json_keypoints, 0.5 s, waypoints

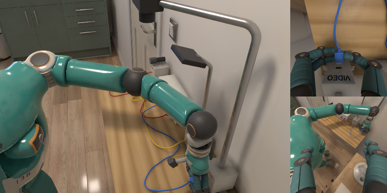R 271 -177 395, 17 75 -64, 98 -21 1, 126, tips 0 -75 146, 12 74 147, -12 74 147. L 634 112 28, 2 0 -100, -50 87 -1, 14, tips 0 17 129, 12 -15 130, -12 -14 131. Base. Camera 644 -344 680, -27 75 -60, 95 33 -1
{"right": {"points": [251.0, -266.6, 471.5, 199.9, -161.3, 393.8, 342.8, -192.0, 395.7], "thumb": [0.0, -74.9, 145.6], "index": [11.5, 73.6, 146.7], "middle": [-11.5, 73.6, 146.7]}, "left": {"points": [631.3, 111.2, 147.6, 625.2, 126.6, 27.5, 642.2, 97.0, 27.7], "thumb": [0.0, 17.1, 129.0], "index": [11.5, -14.6, 130.3], "middle": [-11.5, -13.8, 130.5]}, "base": [0.0, 0.0, 0.000]}

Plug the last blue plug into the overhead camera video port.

{"right": {"points": [251.1, -267.0, 471.4, 200.0, -161.6, 393.8, 342.8, -192.3, 395.6]}, "left": {"points": [640.3, 116.8, 146.8, 640.1, 127.0, 26.8, 650.5, 109.9, 27.0], "thumb": [0.0, -2.8, 115.4], "index": [11.5, 3.1, 120.5], "middle": [-11.5, 3.9, 119.9]}, "base": [-0.1, 0.1, 0.000]}
